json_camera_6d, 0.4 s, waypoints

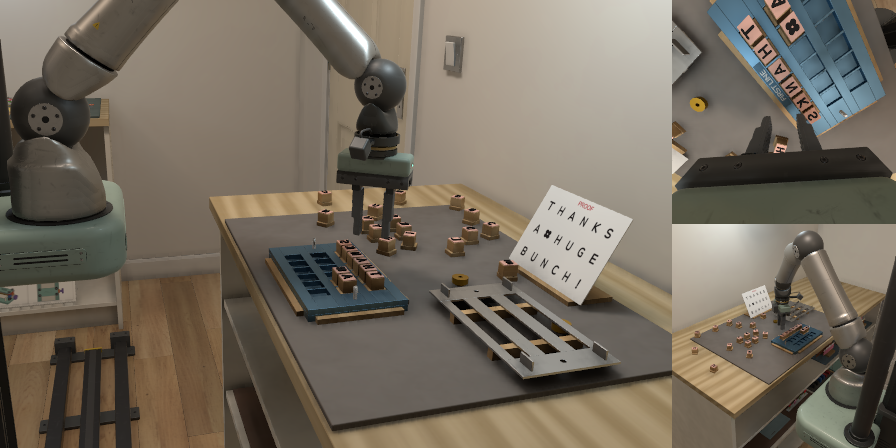R 57 7 1067, -4 95 31, -97 -12 23, 34. Base. Camera 411, 3 -95 -31
{"arm": {"position": [0.057, 0.007, 1.067], "rotation": [-0.253, 0.289, -0.923, -0.967, -0.116, 0.228], "gripper": 0.034}, "base": [0.000, 0.000, 0.000]}

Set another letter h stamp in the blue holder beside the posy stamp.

{"arm": {"position": [0.088, -0.006, 1.135], "rotation": [-0.597, 0.232, -0.768, -0.802, -0.217, 0.557], "gripper": 0.034}, "base": [0.000, 0.000, 0.000]}
